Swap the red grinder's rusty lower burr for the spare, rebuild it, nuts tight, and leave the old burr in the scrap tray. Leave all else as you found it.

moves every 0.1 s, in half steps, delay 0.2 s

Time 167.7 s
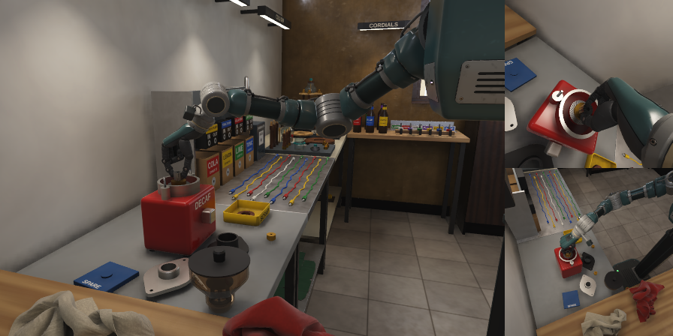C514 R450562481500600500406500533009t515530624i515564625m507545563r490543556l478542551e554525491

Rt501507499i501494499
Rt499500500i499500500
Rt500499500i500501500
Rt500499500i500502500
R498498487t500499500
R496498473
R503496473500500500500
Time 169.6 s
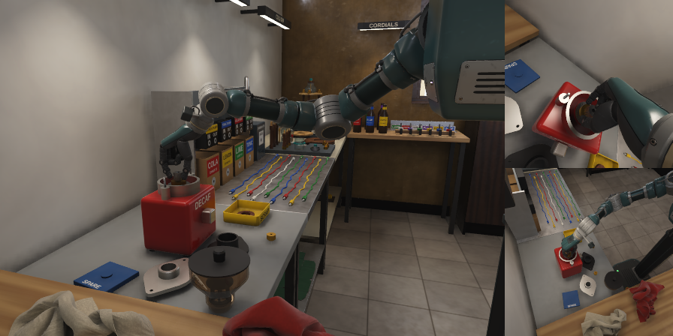C514 R451562477500600500405500533015t515526624i515568625m506543573r490542564l479540557e553526490

R480500523t499500500r500499501
R468498476r500499501l501500501
R477498448e469498479
R502498450t502501500r500500501l501499501
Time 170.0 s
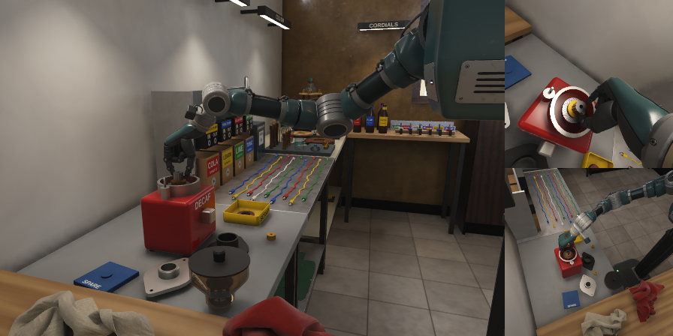C514 R449563484500600500406500533016t513525624i515568625m507544574r490541565l478540559e553525491

R524498472t506505500
R535500516
R526498547t500501500m500500501
R501500547i500498500
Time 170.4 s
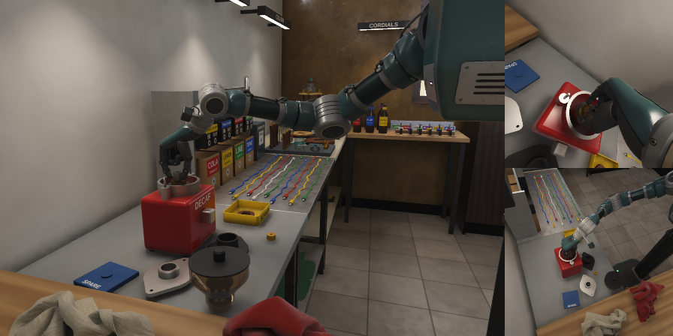C514 R452562478500600500405500532016t516526624i515570626m507544574r490540566l479539560e555526491

R480500523t499499500i500495499
R470498477i500498500
R476498447
R502498450t502501500i500501500
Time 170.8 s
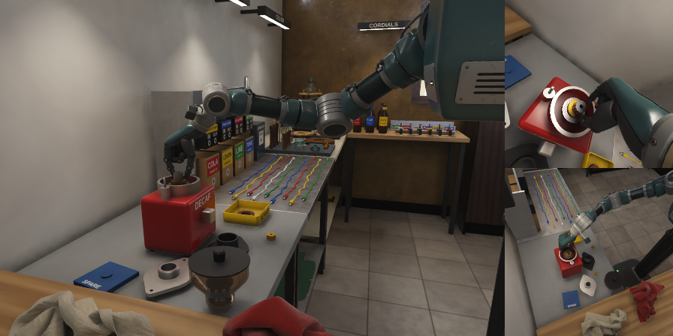C514 R449563484500600500406500533016t513525624i515567625m507543574r490540566l479539560e553525491

R524498474t505505500
R534500518
R526500547t500501500
R502500545i500498500
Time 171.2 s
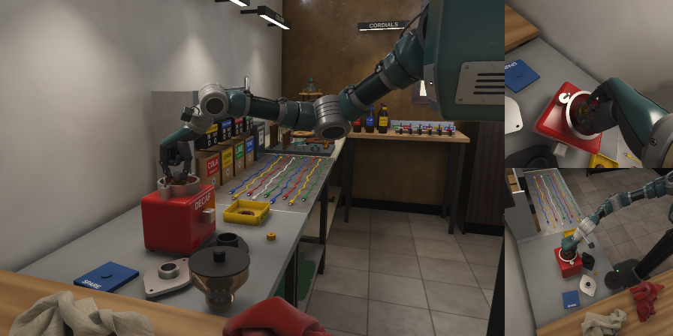C514 R452563478500600500405500533016t515526624i515570626m507544574r490540566l479539560e555527491

R478500522i500495499
R468496476i500498500
R477498448e470496477
R503498448
